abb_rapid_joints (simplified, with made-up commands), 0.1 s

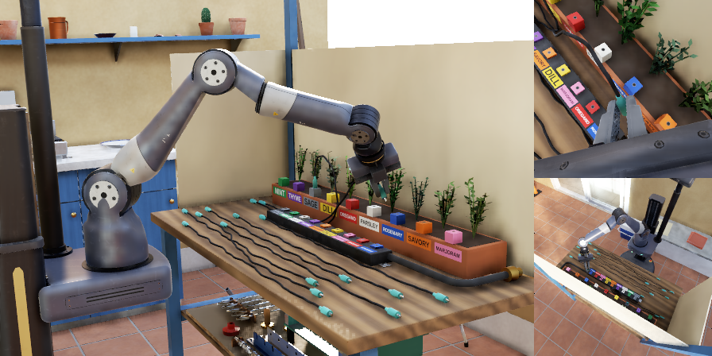R joints 32 49 57 41 64 -117, 658 -216 169, 50 38 -78, 84 -42 34, 12. Torso joints 492. Base. Camera -290 -1505 505, 44 88 -19, 89 -45 -4
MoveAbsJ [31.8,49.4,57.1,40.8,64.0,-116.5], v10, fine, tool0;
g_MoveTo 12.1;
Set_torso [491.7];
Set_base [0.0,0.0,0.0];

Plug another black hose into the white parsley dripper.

MoveAbsJ [31.4,46.6,62.8,49.4,60.0,-115.8], v400, fine, tool0;
g_MoveTo 0.2;
